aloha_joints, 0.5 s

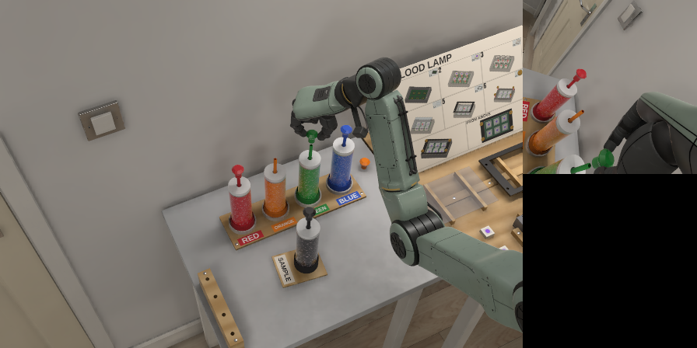R joints -11 44 99 25 -108 -40, 698 208 267, 19 -5 -98, 46 89 4, 13, tips 20 33 149, 21 75 150, 8 54 76, -13 52 67. Torso joints 608. Camera -217 495 1339, 60 -11 -79, -21 -98 -2
[-0.188, 0.775, 1.732, 0.438, -1.886, -0.698, 0.11, 0.020, 0.033, 0.149, 0.021, 0.075, 0.150, 0.008, 0.054, 0.076, -0.013, 0.052, 0.067, 0.608]

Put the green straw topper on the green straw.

[-0.187, 0.756, 1.731, 0.439, -1.870, -0.708, 0.00, 0.021, 0.042, 0.147, 0.022, 0.067, 0.148, 0.008, 0.054, 0.076, -0.013, 0.052, 0.067, 0.608]
